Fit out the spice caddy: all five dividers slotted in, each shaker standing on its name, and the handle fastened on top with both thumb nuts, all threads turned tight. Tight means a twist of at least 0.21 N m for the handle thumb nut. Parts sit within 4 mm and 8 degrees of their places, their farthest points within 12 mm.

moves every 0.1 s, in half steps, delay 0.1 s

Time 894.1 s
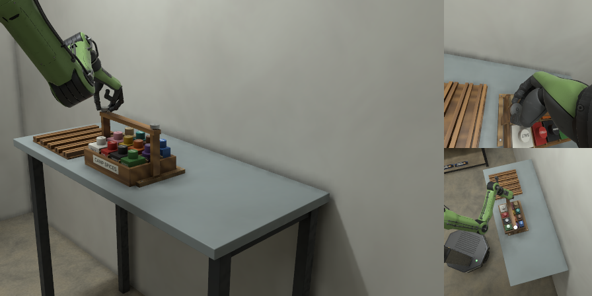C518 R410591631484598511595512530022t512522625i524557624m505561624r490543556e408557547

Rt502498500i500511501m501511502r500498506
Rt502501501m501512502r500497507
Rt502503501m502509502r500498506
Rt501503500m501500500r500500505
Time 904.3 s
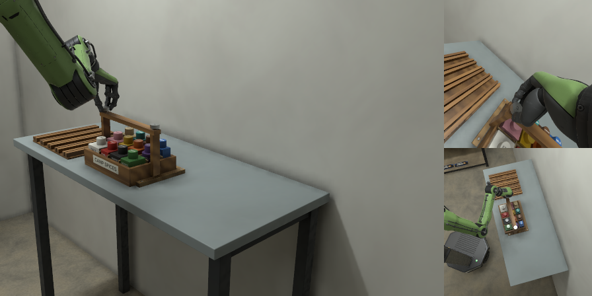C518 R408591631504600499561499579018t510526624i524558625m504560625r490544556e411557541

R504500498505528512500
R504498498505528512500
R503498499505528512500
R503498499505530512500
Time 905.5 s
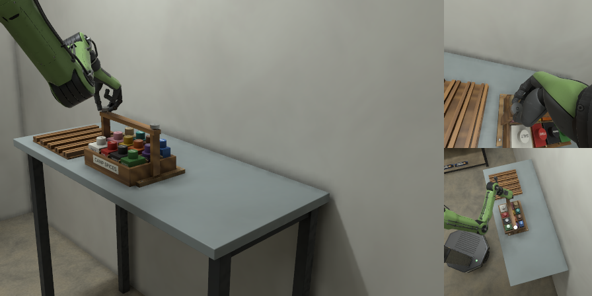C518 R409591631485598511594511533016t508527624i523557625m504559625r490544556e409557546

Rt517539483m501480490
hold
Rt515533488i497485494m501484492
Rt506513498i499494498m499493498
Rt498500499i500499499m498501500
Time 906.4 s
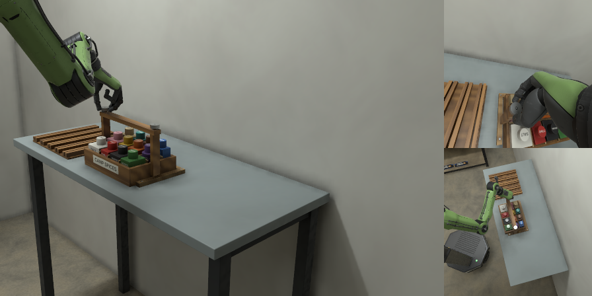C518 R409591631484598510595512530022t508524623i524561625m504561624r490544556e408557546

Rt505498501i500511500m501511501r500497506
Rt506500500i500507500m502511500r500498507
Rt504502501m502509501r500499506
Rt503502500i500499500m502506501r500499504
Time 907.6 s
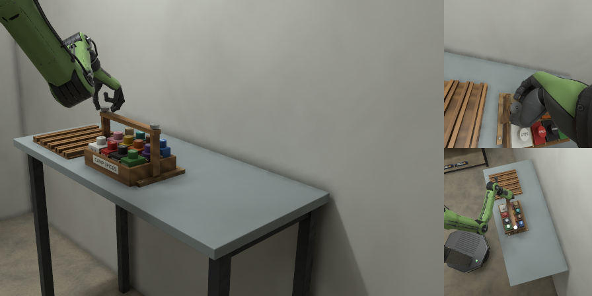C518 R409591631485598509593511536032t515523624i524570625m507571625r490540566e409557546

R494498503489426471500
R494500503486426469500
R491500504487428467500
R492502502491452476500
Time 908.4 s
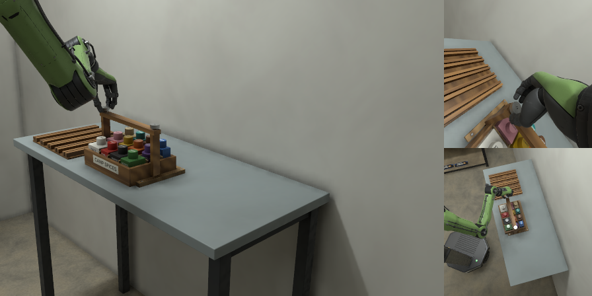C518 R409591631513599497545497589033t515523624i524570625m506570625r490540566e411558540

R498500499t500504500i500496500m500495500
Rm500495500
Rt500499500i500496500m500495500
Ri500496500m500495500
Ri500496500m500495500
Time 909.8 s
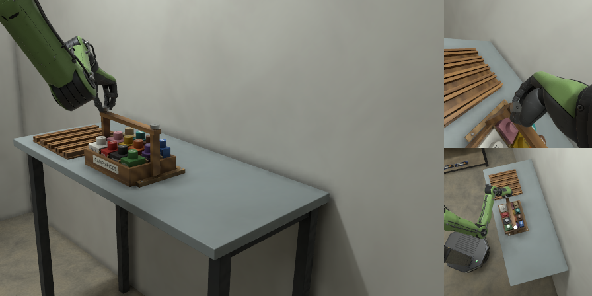C518 R408591631513599496545497589019t514526624i523560625m506560625r490540563e411558540

Rt505533487i498483493m499483492
Rt505536485i497481492m499481491r500500497
Rr500501497
hold
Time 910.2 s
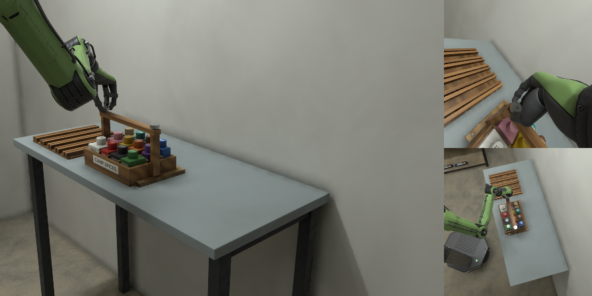C518 R408591631513599496545497589017t514527624i524560625m500557624r490540560e411558540

Rt505533487i497482493m505486493r500501498
R500498500502510504500t505536485i497481492m505485492r500501498
R503498499504520509500
R502498501506528513500m502483491r500501499
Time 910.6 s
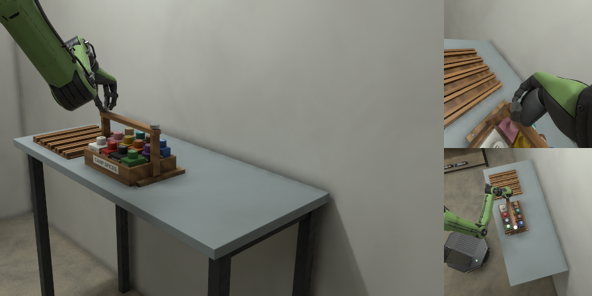C518 R409591631511599497549497587017t514527624i524560625m504558625r490541557e411558540

R500498500505530515500r500502499
R501498498506530513500
R503500499506528513500
R503500499505528512500
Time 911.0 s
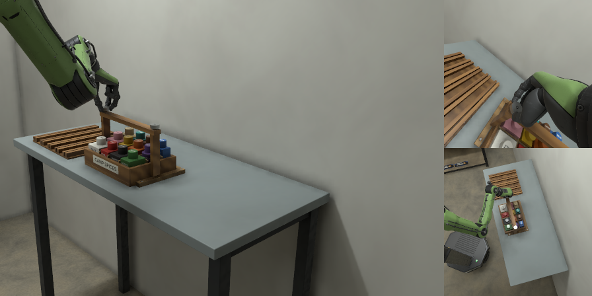C518 R409591631501600500565499576017t510527623i524559625m503559625r490543556e411557541

R501498498505528512500
R501498498505528512500t511535485m502482491
R501498498505530512500
R501498498505530512500t514535485
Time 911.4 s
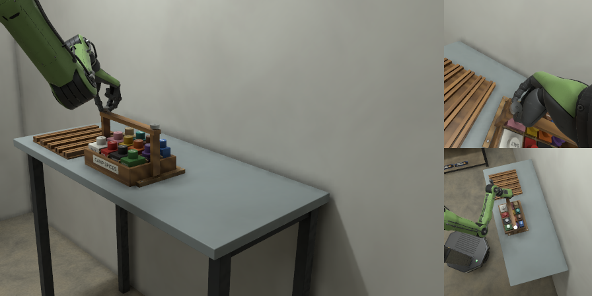C518 R409591631493600504579503561015t507529623i525559625m503558625r490544556e411557542

R500500500503528511500i495482491
R500500500501528510500
R500500500501528510500t517535485i496481491
R501500498501530510500
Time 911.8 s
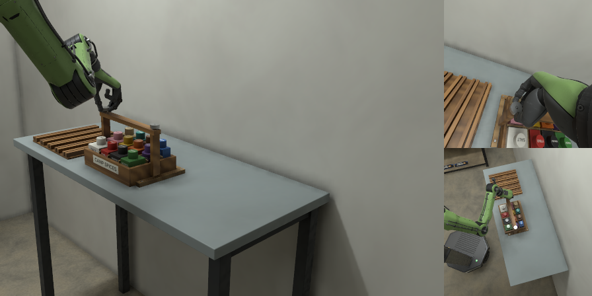C518 R409591631487599508589508545015t506528623i523560625m503558624r490544556e410557544

R498500499499528509500
R497498501499520506500t518535484i494481491m502485491
Rt519535484i492480490
hold
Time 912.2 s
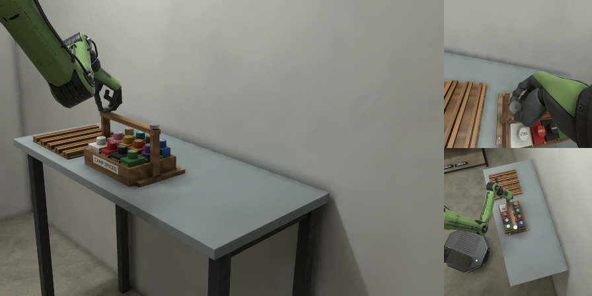C518 R410592630484598510595512530012t507530622i529558624m508557624r490544556e409557546

Rt519533485i489478489m495486493
Rt515528489i488479489m496488494
Rt507511497i495493497m499495498
Rt501499500i503499499m503500500
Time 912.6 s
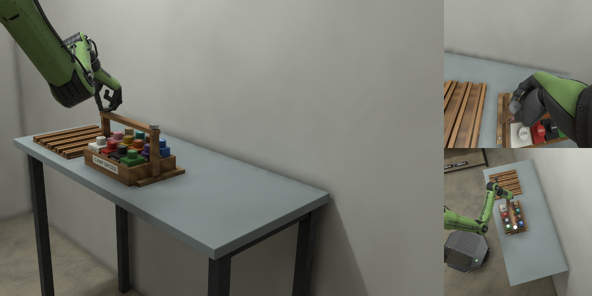C518 R409592630484598510595512530013t506531622i527559625m506557624r490544556e408557546

Rt501498500i503501499m502501500
Rt501497500i502502500m501503500
Rt501496500i502503500m502504500
Rt505492501i499510500m501511500r500498504
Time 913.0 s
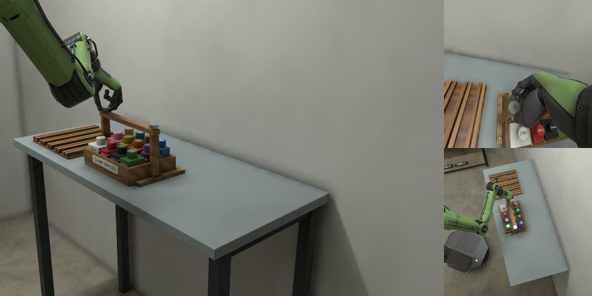C518 R409591630484598510595512530018t507528622i531561624m509560624r490544556e408557546

Rt507492502i497509501m500512501r500499505
Rt506496502i495507501m497511501r500499505
Rt504501501i494502501m497503501r500499506
R500500500m497499500
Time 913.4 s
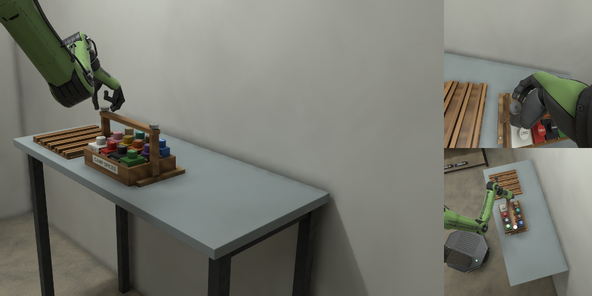C518 R409591631484598510595512530036t513520624i528570625m508573625r490542561e408557547

Rt501503500i497500500m499497500r500499504
Rr500499502
hold
hold
R499500502499470490500
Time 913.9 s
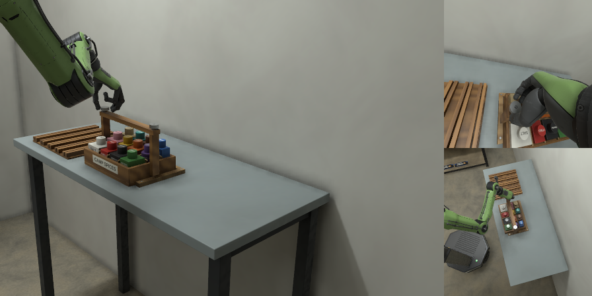C518 R409591631484598510595512530032t515524624i524570625m507570625r490540566e408557547

R496500502498440480500
R495498501495426474500
R494498503489426471500
R491500504486426469500
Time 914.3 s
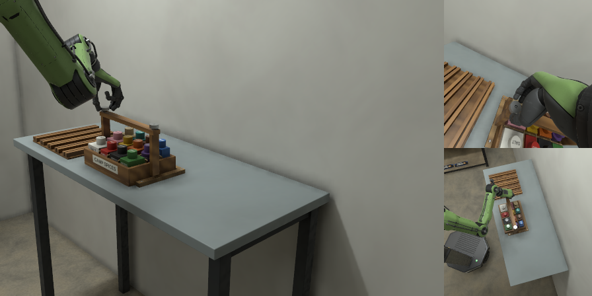C518 R409591631495600503577502564032t515524624i524570625m507570625r490540566e410557543

R491500504486430469500
R492502502492454479500
hold
R498500499
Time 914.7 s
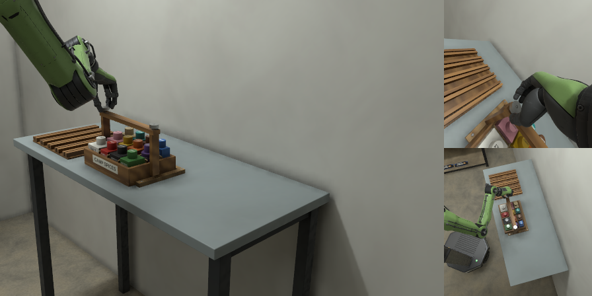C518 R408591631513599497545497589032t515524624i524570625m507570625r490540566e411558540

R500500500500500500500
R500500500
Rt500504500i500496500m500496500
R499500502
R500500504t500504500i500495500m500495500
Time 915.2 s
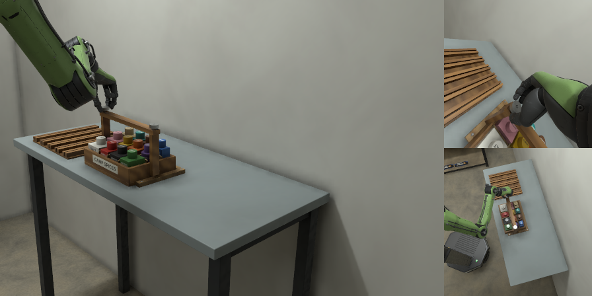C518 R408591631513599497545497589028t515525624i524568625m507568625r490540566e411558540

Rt500499500i500495500m500495500
Ri500495500m500495500
Ri500495500m500495500
Ri500495500m499500500
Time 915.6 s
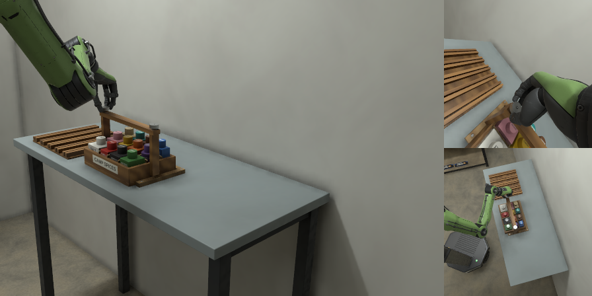C518 R408591632513599497545497589024t514524624i524563625m507563625r490540566e411558541

Rt501502500i499500500m500499500
Rt502517496i498494498m500494497r500500499
R498500499500502500500t503525493i498490496m500489495r500500497
R501500498501512505500t502521494i499490497m499491496
R503498499505522512500t503523493i498488496m499489496r500500497
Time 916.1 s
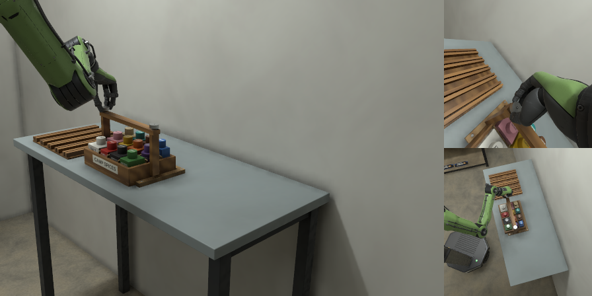C518 R408591632513599497545497589020t514527624i524561625m507562625r490540565e411558541

R503498499506528513500t504526491i497487495m499487495r500500497
R503498499506528513500m500488495
R503498499506528513500t506530489i497485494m499487494r500500497
R503498499506528513500t508534486i498484493m499485492r500501497
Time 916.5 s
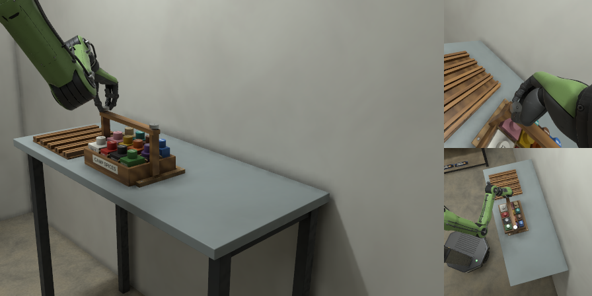C518 R408591632504600499560499580019t512527624i523561625m506561625r490540561e411558541

R503498499505528512500t510537483i497482492m499483491
R503498499505528512500t511537484r500501498
R503498499505528512500r500501498
R504498498505528512500t513536484
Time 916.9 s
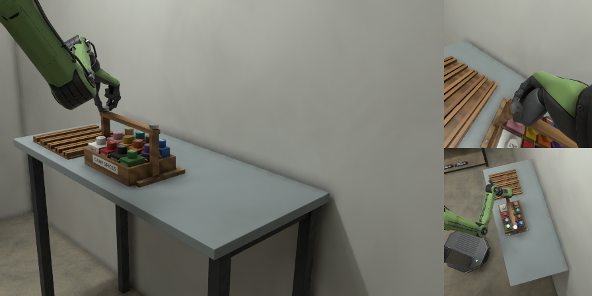C518 R409591632496600503575502567017t509528623i523559625m507561624r490541558e410557542

R504498498503530511500
R502500497503530511500t516537483i498484493r500501499
R502500497503528511500
R502498497501528510500t519537483m498482491
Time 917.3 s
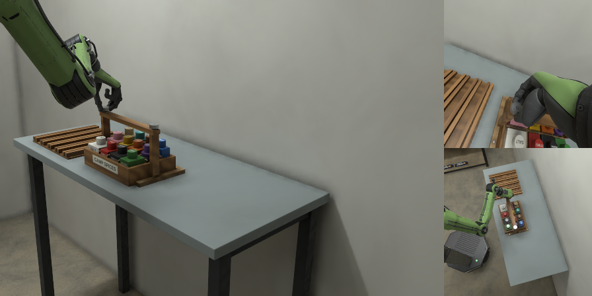C518 R409591632489599507586506551016t506529623i523558624m507561624r490542556e410557544

R501498498499530509500
R500500500499528509500t520536483
R500500500499518506500
Rt524537483m496481491
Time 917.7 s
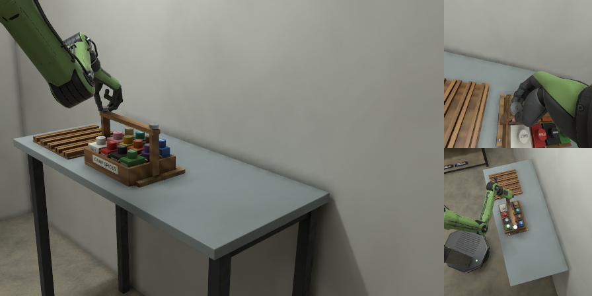C518 R409591631485598511593511534015t504529623i525557624m509561624r490543556e409557546

hold
Rt525537482i496485493
Ri495482492m501489495
Rt515525491i496487495m501494497
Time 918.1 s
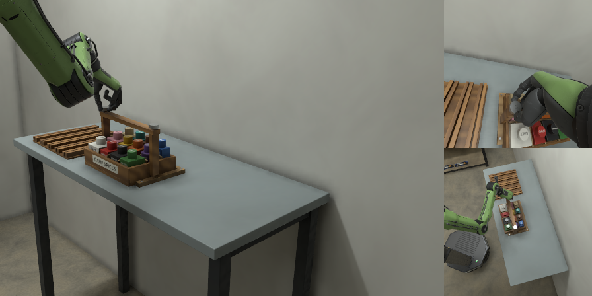C518 R409592631484598510594512531013t507530623i526560625m503556622r490543556e408557546

Rt503506499i498497499m501499500
Rt499499500i499501500m499501500
Rt499497500i499502500m500502500
Rt500497500i500503500m499503500
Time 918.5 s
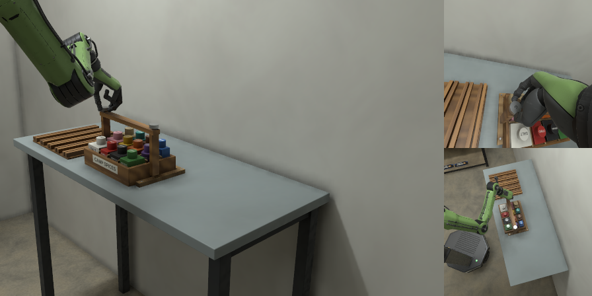C518 R409591631484598510594512531017t506528623i526561625m503557623r490543556e408557546

Rt502496500i500505500m500506501r500500501
Rt506490500i499512500m500516501r500499505
Rt509491501m502515502
Rt507495501i498507500m503511501r500499505
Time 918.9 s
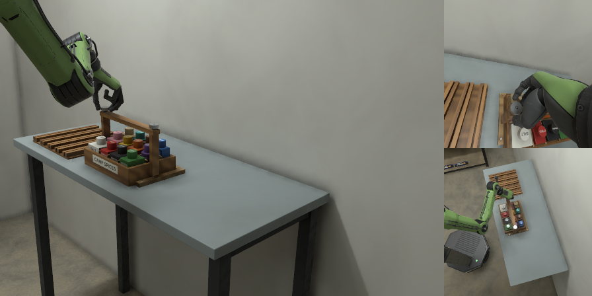C518 R409591631484598511594512530033t509521623i525569625m503567623r490542558e408557547

Rt504500501m503508502r500499505
Rm502501501r500499505
Rt501502500r500499504
Rm500498500
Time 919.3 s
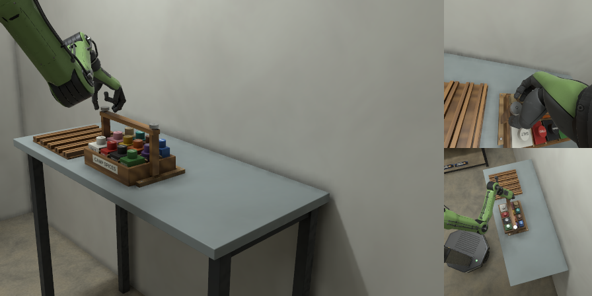C518 R409591631484598511594512530041t515518624i524574625m506576626r490541565e408557547

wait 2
R500498500t500501500i500501501m500499500
Rt500506499i500498500m500497499r500500499
R500496500t500501500i500499500m500499500r500500501
R500494500t500506499i500497499m500497499r500500499
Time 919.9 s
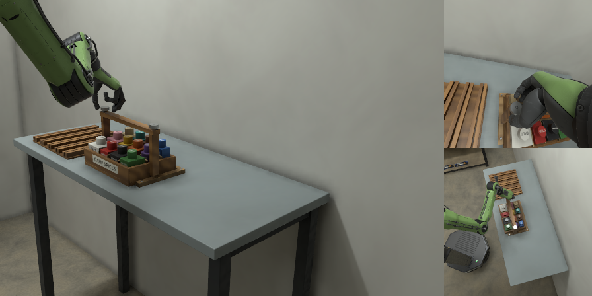C518 R409591631484598510594512530036t515522624i524573625m506573625r490540565e408557547

R500490500500500500500t500498500i500501500m500501500r500500501
R500486500i500501500
R498476499501502498500t500497501
R498466499
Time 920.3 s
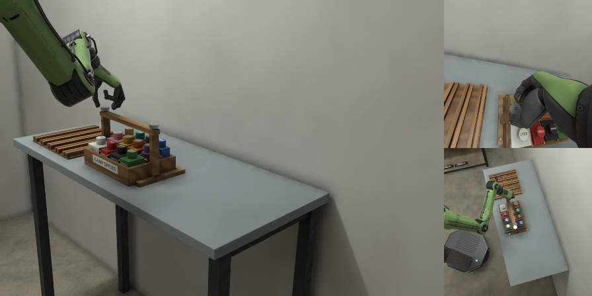C518 R409589631484598511595512530037t515522624i524573625m506573625r490540566e408557547

R500448500499502497500
R500434500499500495500
R500426500499500495500
R498432499
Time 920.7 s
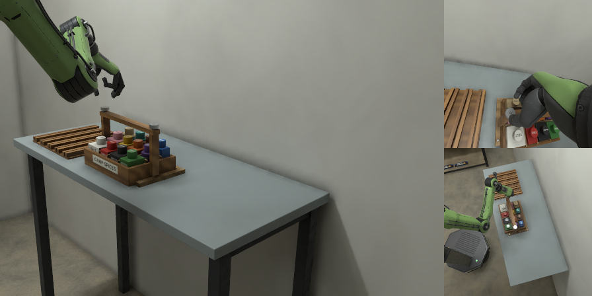C518 R409578631487599511595509529038t515521624i524573625m506573625r490540566e409555551

R499446502499502497500
R498464503501500498500
R499482502
hold
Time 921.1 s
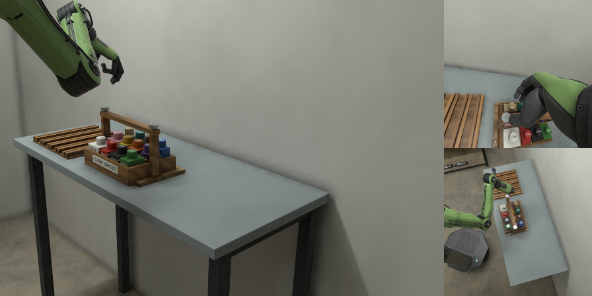C518 R409568632489599511595508529038t515521624i524573625m506573625r490540566e410552555

hold
R500500500
hold
hold
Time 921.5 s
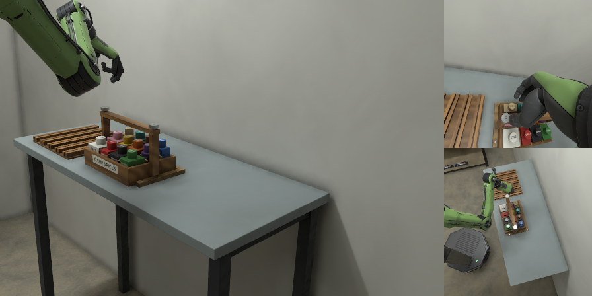C518 R409567632489599511595507529038t515521624i524573625m506573625r490540566e410552556

hold
hold
hold
hold
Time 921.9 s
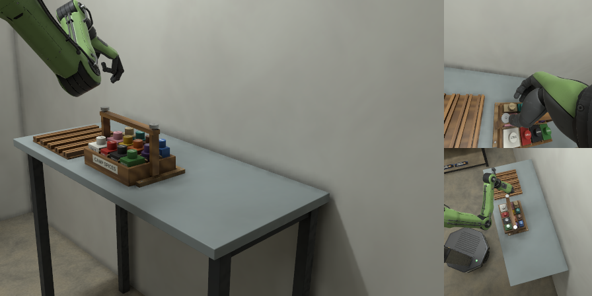C518 R409567632489599511595507529038t515521624i524573625m506573625r490540566e410552556

done
